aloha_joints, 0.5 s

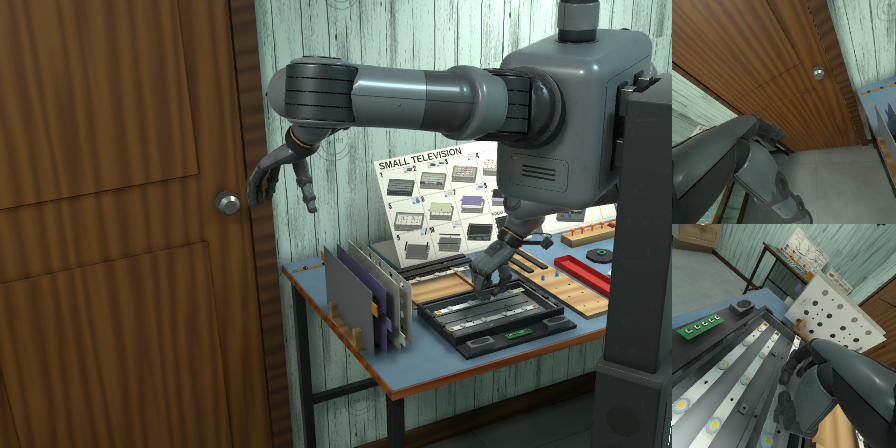R joints -25 31 -13 103 63 -50 -68, 321 -263 33, 3 3 -100, 51 86 4, 1, tips 17 33 107, 25 56 109, 6 45 63, -14 43 56. L joints 83 86 -86 118 -116 54 -118, 529 199 402, 0 1 -100, -100 0 0, 96, tips 17 13 122, 29 -106 123, 6 -107 125, -18 -107 121. Torso joints 866. Base. Camera -432 1310 968, 56 -73 -39, -81 -59 -5
[1.452, 1.493, -1.509, 2.055, -2.019, 0.947, -2.052, 1.00, 0.017, 0.013, 0.122, 0.029, -0.106, 0.123, 0.006, -0.107, 0.125, -0.018, -0.107, 0.121, -0.435, 0.545, -0.221, 1.796, 1.091, -0.869, -1.191, 0.01, 0.017, 0.033, 0.107, 0.025, 0.056, 0.109, 0.006, 0.045, 0.063, -0.014, 0.043, 0.056, 0.866, 0.000, 0.000, 0.000]

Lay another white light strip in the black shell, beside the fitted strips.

[1.452, 1.495, -1.509, 2.058, -2.021, 0.947, -2.051, 1.00, 0.017, 0.013, 0.122, 0.029, -0.106, 0.123, 0.006, -0.107, 0.125, -0.018, -0.107, 0.121, -0.455, 0.533, -0.237, 1.777, 1.094, -0.840, -1.224, 0.00, 0.018, 0.038, 0.105, 0.025, 0.050, 0.106, 0.006, 0.045, 0.063, -0.013, 0.043, 0.056, 0.866, 0.000, 0.000, 0.000]
